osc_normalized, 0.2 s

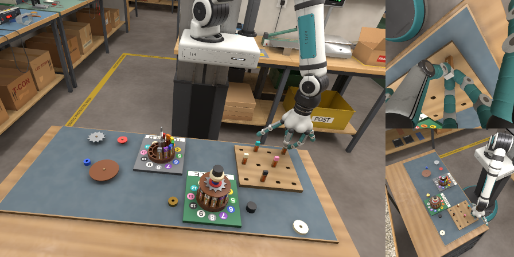R 396 347 77, 0 0 -100, 100 2 0, 6, tips 0 -11 146, 106 -34 135, 6 9 147, -7 9 146, -105 -34 136. Base. Camera 1102 -19 639, -80 0 -60, -6 99 8

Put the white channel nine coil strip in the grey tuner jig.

[0.007, -0.045, 0.144, 0.011, 0.002, 0.069, 1.00, 0.000, 0.000, 0.000, -0.018, 0.006, 0.009, 0.000, 0.000, 0.000, 0.000, 0.000, 0.000, 0.021, 0.007, 0.012, 0.000, 0.000, 0.000]
